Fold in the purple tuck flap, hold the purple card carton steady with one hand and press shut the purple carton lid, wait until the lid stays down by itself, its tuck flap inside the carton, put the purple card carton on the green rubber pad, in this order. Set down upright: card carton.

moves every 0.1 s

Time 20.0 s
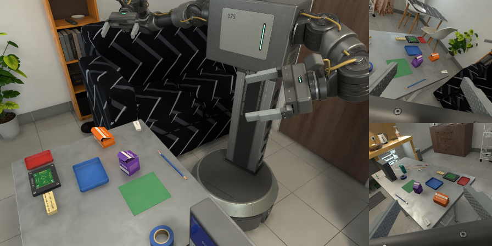C535 R434574501488533406401500512110e447588614 L537574379410535525514469594110e645584386

hold
B505500500
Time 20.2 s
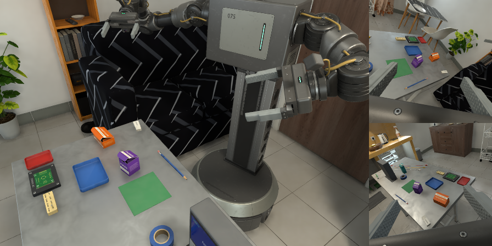C535 R434574501488533406401500512110e447588614 L537574379410535525514469594110e645584386

B517500500
B530500500
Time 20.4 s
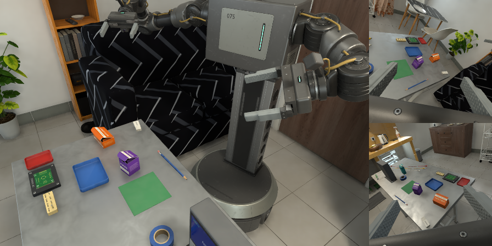C535 R432573499488533406401500512110e445588612 L535573377409534525514470594110e644584384

B533500499
B524500499
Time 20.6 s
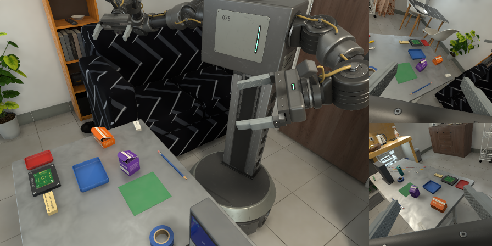C535 R426574491488534407401500513110e441588606 L529575370410535525514469594110e639584378

hold
hold
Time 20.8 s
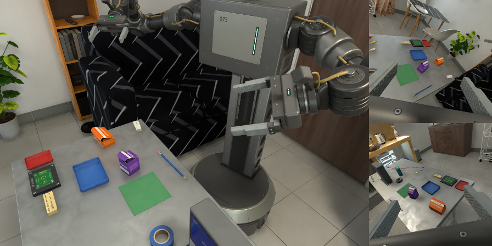C535 R425574490488534407401500512110e439588604 L528575369410535525514469594110e637584376

hold
hold
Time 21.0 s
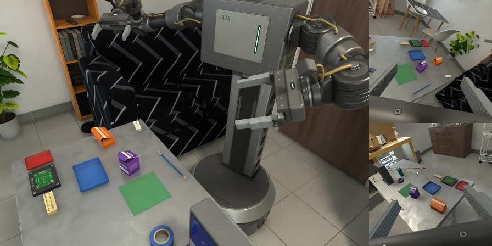C535 R427573492488533406401500512110e439588604 L530573371410534525515470594110e638584376

hold
hold
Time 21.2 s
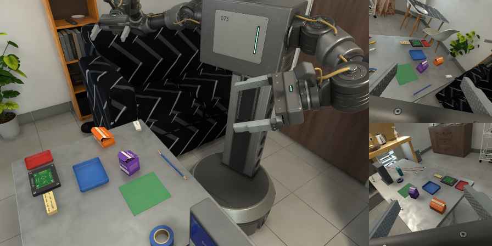C535 R426574491488534407401500513110e439588604 L528574369410535525514469594110e638584376

hold
hold
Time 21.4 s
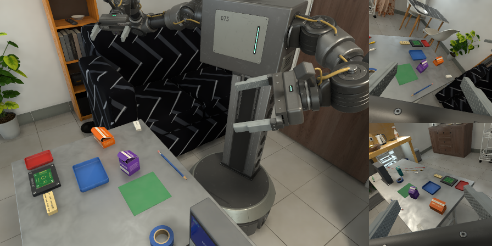C535 R426574491488534407401500513110e439588604 L529574370410535525514469594110e638584376

R499501496500499500460 L497502502500499500482
R496504489501498500460 L493506501500498499500
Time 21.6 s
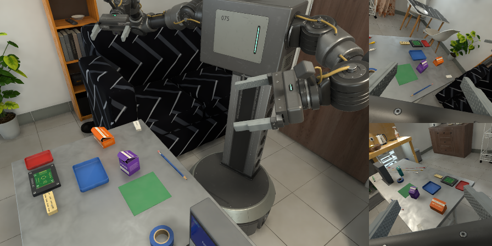C535 R426574491489534406401500512110e439588604 L528574370409535524514469594110e637584376

R496504490501498500460e494498493 L493505501
R498501496500499500460e495509490
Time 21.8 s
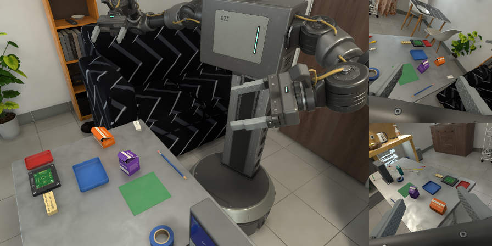C535 R425575488490534407401500510083e438586603 L527576370410536523512469594092e637584376

R500499501500500500460e495516487
R501499501500500500468e495516485
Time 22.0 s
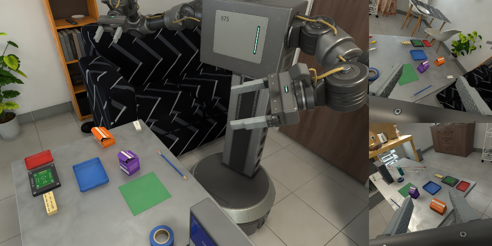C535 R425575489490534407401500511054e437590601 L527575370409535523512469594092e636584376

Re495516484
R500501499e495517482 L500501500
